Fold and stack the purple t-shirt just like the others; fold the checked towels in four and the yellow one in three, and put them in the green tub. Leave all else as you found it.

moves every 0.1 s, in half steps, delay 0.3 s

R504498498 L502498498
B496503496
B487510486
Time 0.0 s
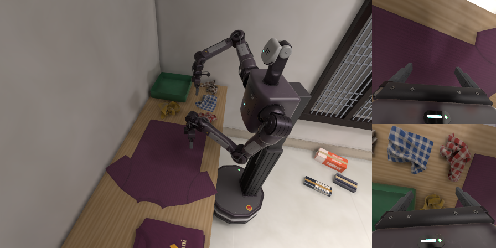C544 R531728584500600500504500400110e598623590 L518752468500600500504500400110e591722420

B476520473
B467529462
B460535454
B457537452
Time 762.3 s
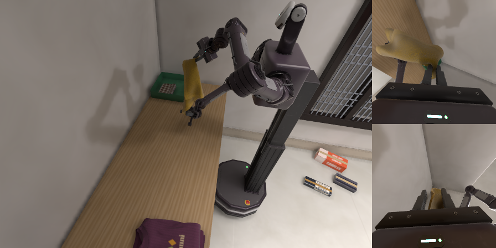C544 R506704488457440433584500446037e596683549 L520618500452571552451429552010e558582392

hold
R506496504
R508496507
R509496509
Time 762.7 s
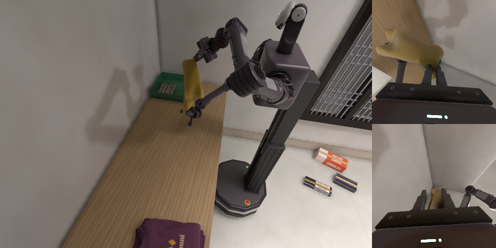C544 R506704488457440433584500446037e596683549 L520618500452571552451429552010e558582392

R509496509
R507498506
hold
R503498501500500500463
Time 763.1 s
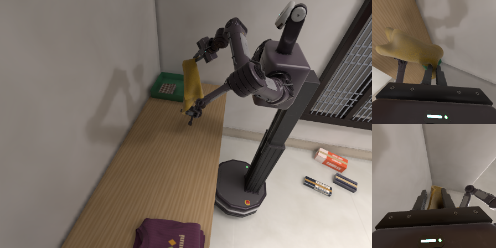C544 R507703490457440433584500446037e597684550 L520618500452571552451429552010e558582392

hold
R504496500
R504496500
hold
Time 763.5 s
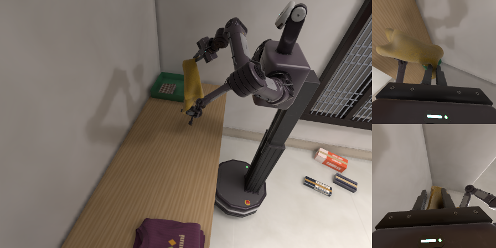C544 R507704490457440433584500446037e597684550 L520618500452571552451429552010e558582392

hold
hold
hold
hold
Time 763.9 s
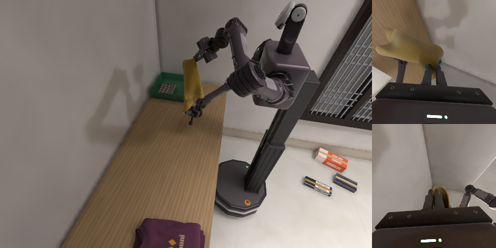C544 R507703490457440433584500446003e598684550 L520618500452571552451429552010e558582392

hold
hold
hold
hold
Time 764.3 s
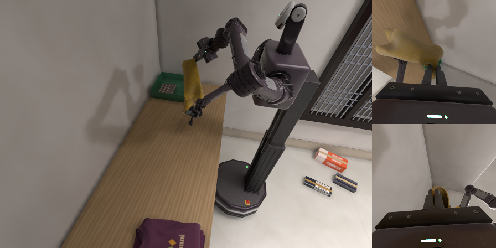C544 R507703490457440433584500446003e598684550 L520618500452571552451429552010e558582392

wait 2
R503498503503502501500 L500500496
R503496507507502501500 L495504485502500499500
R505494511513504501500 L487512471505500496500
R504492514518506501500 L478518457506498493500
R503492516522508501500 L474524446507498492500
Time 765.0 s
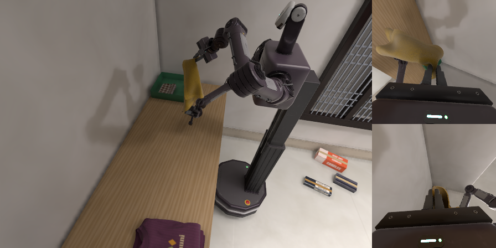C544 R507703490456441432584501445003e599685552 L520618499452571552451429552010e559584391

R502490519527508501500 L471528441509498491500
R503488521527508501500 L472530442509498491500
R503486521527508501500e532506523 L473532444508498490500
R503486521528508503500 L473534451508498490500
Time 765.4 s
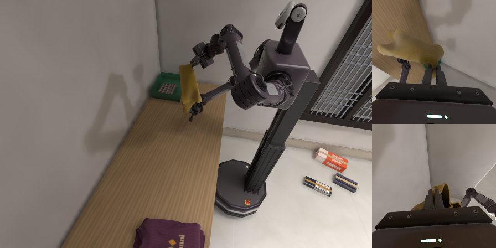C544 R507702493453451426581510442003e607687558 L514623489455571555447430547010e562594380

R504486523528508503500 L475536454509498491500
R501486522527508501500 L478536462509496491500
R500484520527510501500 L480536465508496490500e520522480
R500484520528510503500 L482538471508498490500
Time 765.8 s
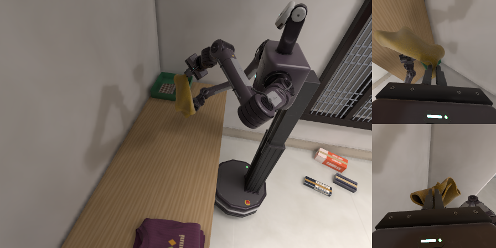C544 R507700498449468420577523441003e616688564 L507631477460570559441431541010e568603371

R501484522529508502500 L484540474509498491500
R500480520529508500500 L486542478509498491500
R502480519527508501500 L485544481508498490500
R500478520528508503500 L486548480508496490500
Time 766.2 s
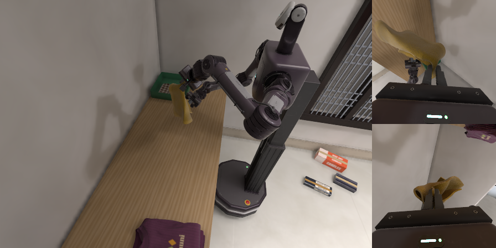C544 R507697502443485419573537442003e621688570 L502640469464568563435433536010e573609367

R498476521529508502500 L487550482509496491500
R500476520529510500500 L487550482509498491500
R500474520527510501500 L488552483510498489500
R500474520528508503500 L491554484508498490500
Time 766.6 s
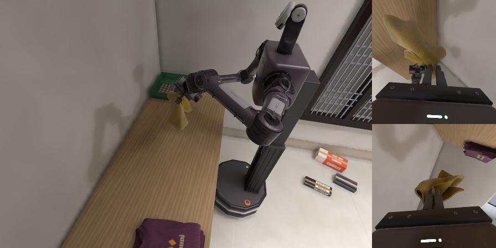C544 R506692506438502421569550447003e624685576 L498650464468567567429436529010e575613365

R498472521529508502500 L492554486509498491500
R499474518529508500500 L491554491509496491500
R499474518527508501500 L492554493508496490500
R499472518528508503500 L494552496508498490500e485502511
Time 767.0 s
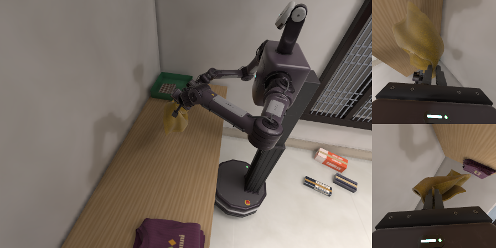C544 R505687510433518428565561455003e624682581 L495663461472564572424440524010e576617364

R501472517529508502500 L496552500509498491500
R502472514529508502500 L496550502511498491500
R500474515529508500500 L501552506510496489500
R500474515529508500500 L501548513510496489500
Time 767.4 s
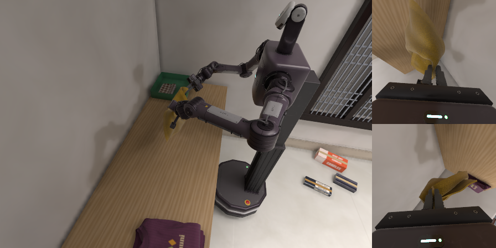C544 R504681514428532438562570465003e621678586 L493675459476561576419444519010e574618365

R500472515529510500500 L502548519510498489500
R502472514527510501500 L503548525510498489500
R502472514528508503500 L503548531512496488500
R502472514529508502500 L506550537512496488500
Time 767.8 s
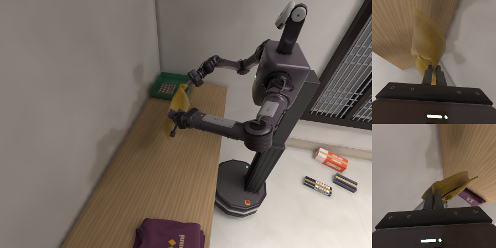C544 R504675517425544452560577478003e615674588 L492687461479556580414450513009e570622368

R501470513529508500500 L508548542510496489500
R501470513529508500500 L510548546510496489500
R503472512529508500500 L511548548510498489500
R502474510525508502500 L511542543508498490500
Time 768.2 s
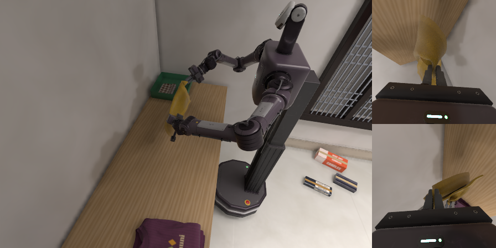C544 R504669520421552468558581491003e607669589 L492698468483551584410458507009e564628373

R501476508521506502500 L509534540507496490500
R503480507515504500500 L509524529506498493500
R504488505511502500500e473482494 L508514518505500496513
R503494503504502500500e487488501
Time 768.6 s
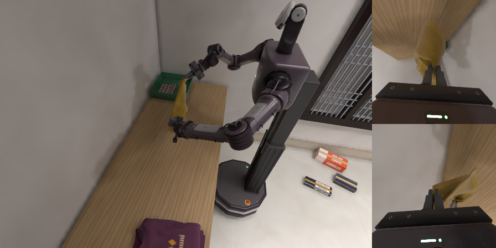C544 R503664522419556483557582504003e596665586 L494709478485546587406465503009e559635379

L503498503e493498508
hold
R504498500
L503500501
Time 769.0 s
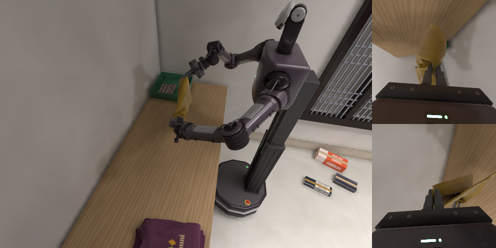C544 R503662523419557489557582508003e593662585 L495712481486544589405468501013e558637380

L503500501500500500516
L503498501
hold
hold
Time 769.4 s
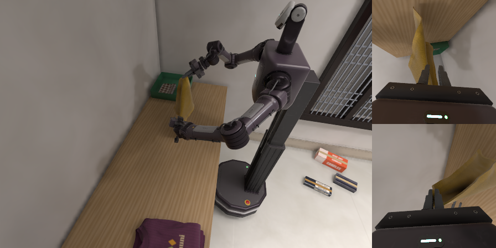C544 R503662523419557489557582508003e593662585 L495712481486544589405468501028e557637381

hold
L503498497502498499500
L505500491503498497500
L508502483507498492500
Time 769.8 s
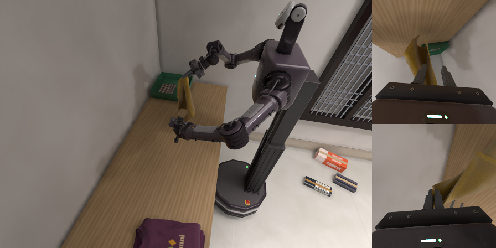C544 R503662523419557489557582508003e593662585 L495712481486544589405468501038e557637381

L509502476512498488500
L510504469516496482500
L511504466520496480497
L514504463520496480500
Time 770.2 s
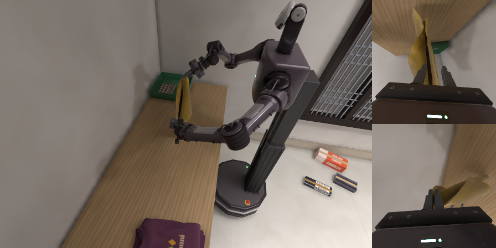C544 R503662523419557488557582508003e593662585 L495712479487541590404472498038e559638379

L512504464519496478500
L510502469518496481500
L511502475513496485500
L508500483509498491500
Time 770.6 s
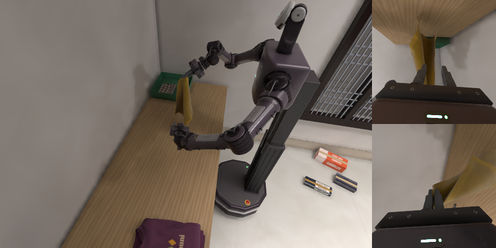C544 R503662523419557488557582508003e593662585 L497713470489530595401488492037e563642377

L505500491506498495500
L504498498
hold
L503498501500500500500
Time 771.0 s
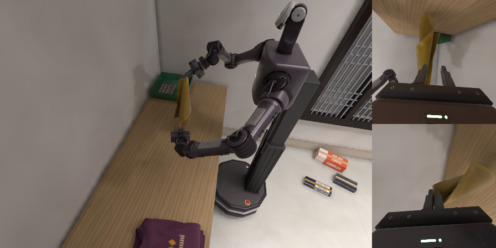C544 R503662523419557489557582508003e593662585 L499714465490522597401499490035e566645376

hold
hold
hold
hold
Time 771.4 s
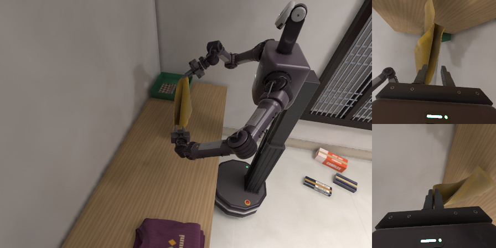C544 R503662523419557489557582508003e593662585 L499714465489521597401500489035e566646376

hold
hold
hold
hold
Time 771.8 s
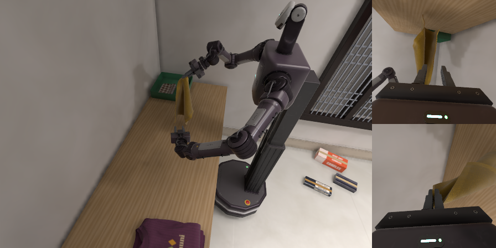C544 R503662523419557489557582508003e593662585 L499714465489521597401500489035e566646376

hold
hold
hold
hold
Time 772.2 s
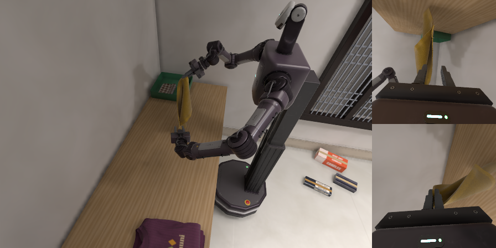C544 R503662523419557489557582508003e593662585 L499714465489521597401500489035e566646376

hold
hold
hold
hold
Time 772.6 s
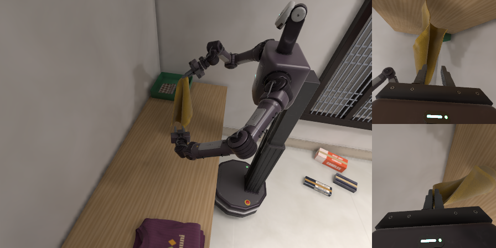C544 R503662523419557489557582508003e593662585 L499714465489521597401500489035e566646376

hold
hold
hold
hold
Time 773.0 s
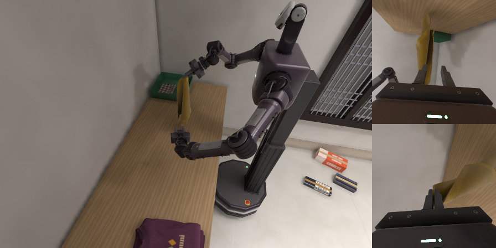C544 R503662523419557489557582508003e593662585 L499714465489521597401500489035e566646376

hold
hold
hold
hold
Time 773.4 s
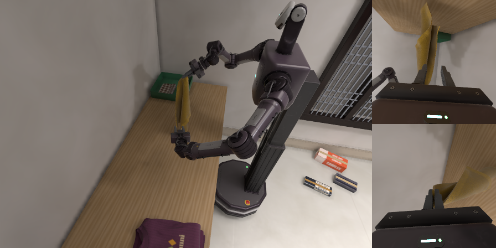C544 R503662523419557489557582508003e593662585 L499714465489521597401500489035e566646376

hold
hold
hold
hold
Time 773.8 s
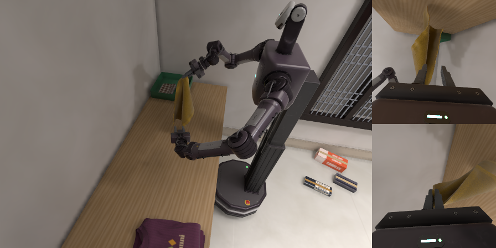C544 R503662523419557489557582508003e593662585 L499714465489521597401500489035e566646376

hold
hold
hold
hold
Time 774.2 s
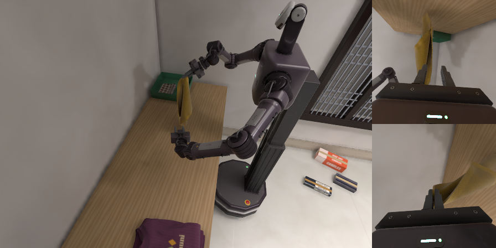C544 R503662523419557489557582508003e593662585 L499714465489521597401500489035e566646376

hold
hold
hold
hold
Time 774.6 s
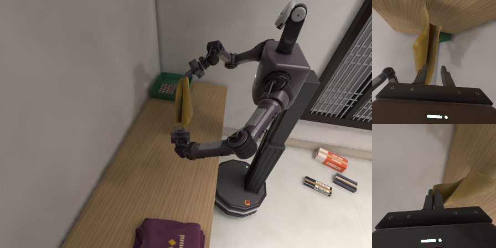C544 R503662523419557489557582508003e593662585 L499714465489521597401500489035e566646376

hold
hold
hold
hold
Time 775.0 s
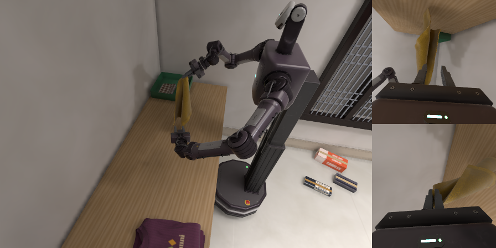C544 R503662523419557489557582508003e593662585 L499714465489521597401500489035e566646376

hold
hold
hold
hold
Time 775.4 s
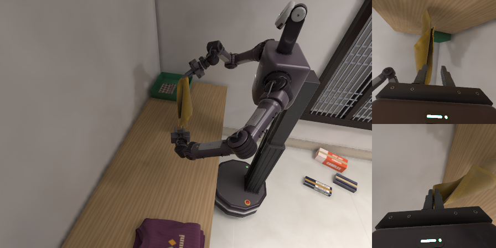C544 R503662523419557489557582508003e593662585 L499714465489521597401500489035e566646376

hold
hold
hold
hold
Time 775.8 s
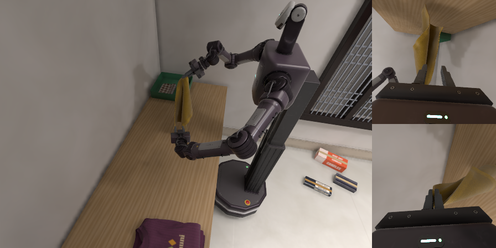C544 R503662523419557489557582508003e593662585 L499714465489521597401500489035e566646376

hold
hold
hold
hold
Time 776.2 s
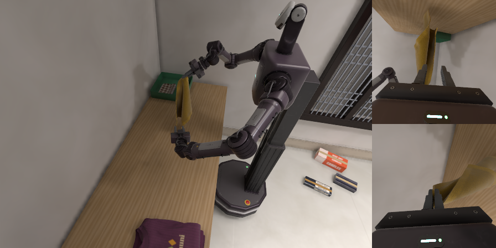C544 R503662523419557489557582508003e593662585 L499714465489521597401500489035e566646376

hold
hold
hold
hold
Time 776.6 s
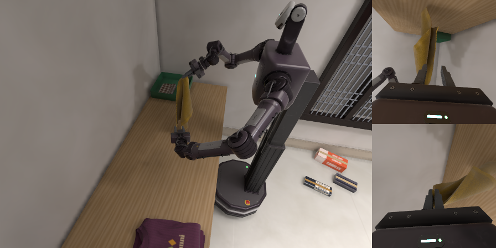C544 R503662523419557489557582508003e593662585 L499714465489521597401500489035e566646376

hold
hold
hold
hold
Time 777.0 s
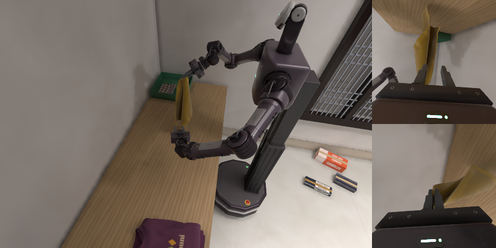C544 R503662523419557489557582508003e593662585 L499714465489521597401500489035e566646376

hold
hold
hold
hold
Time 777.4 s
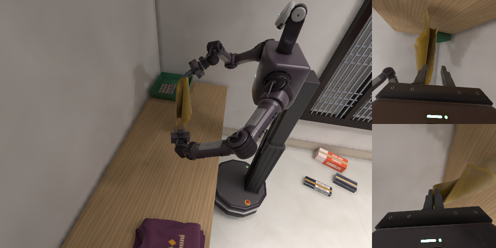C544 R503662523419557489557582508003e593662585 L499714465489521597401500489035e566646376

hold
hold
hold
hold
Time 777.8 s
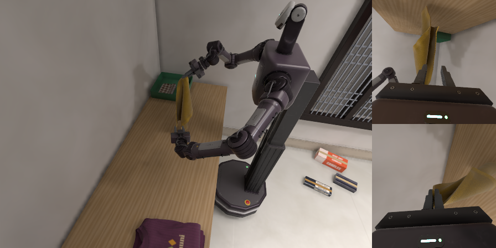C544 R503662523419557489557582508003e593662585 L499714465489521597401500489035e566646376

hold
hold
hold
hold
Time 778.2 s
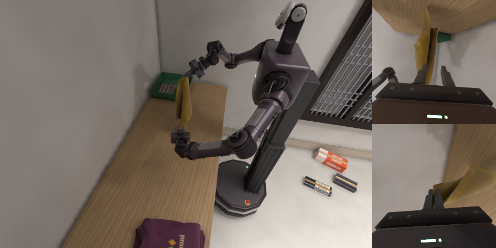C544 R503662523419557489557582508003e593662585 L499714465489521597401500489035e566646376

hold
hold
hold
hold
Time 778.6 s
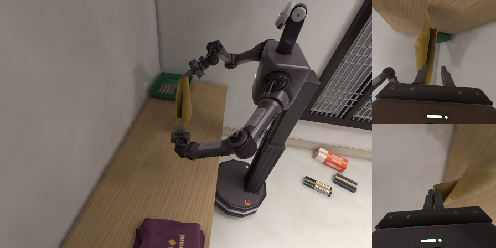C544 R503662523419557489557582508003e593662585 L499714465489521597401500489035e566646376

hold
hold
hold
hold
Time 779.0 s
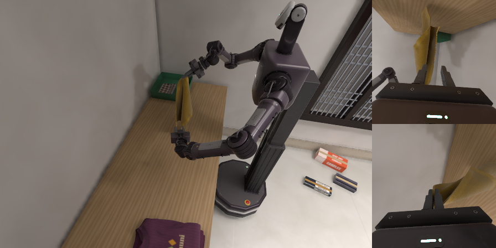C544 R503662523419557489557582508003e593662585 L499714465489521597401500489035e566646376

hold
hold
hold
hold
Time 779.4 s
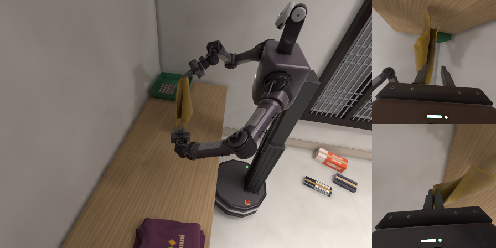C544 R503662523419557489557582508003e593662585 L499714465489521597401500489035e566646376

hold
hold
hold
hold
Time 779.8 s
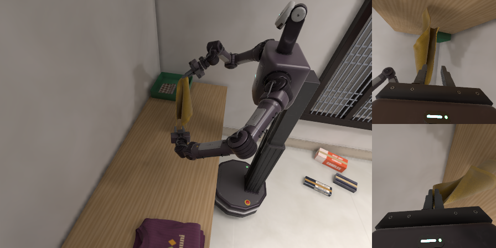C544 R503662523419557489557582508003e593662585 L499714465489521597401500489035e566646376

hold
hold
hold
hold
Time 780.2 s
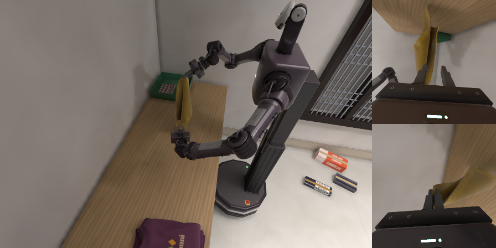C544 R503662523419557489557582508003e593662585 L499714465489521597401500489035e566646376

hold
hold
R504498500500496500500
R504498498500494500500
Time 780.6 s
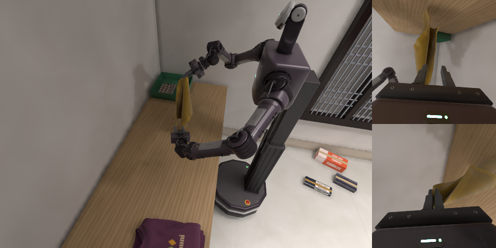C544 R503662523419557489557582508003e593662585 L499714465489521597401500489035e566646376

R504496498500490500500
R503494497500486500500
R503494497501482502500
R503494497501478502500
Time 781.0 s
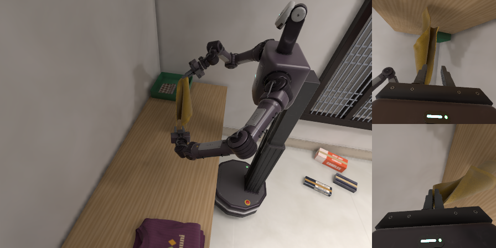C544 R503662522420558485557582511003e594662586 L499714465489521597401500489035e566646376

R504494494498476501500
R502494495498476501500
R502494495500478500500
R504494494500478500500
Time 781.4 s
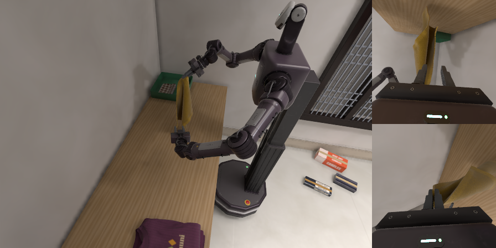C544 R503661521423557472554582519003e597662589 L499714465489521597401500489035e566646376

R504494494500478500500
R505494496500476500500
R505494496500476500500
R505494496500478500500
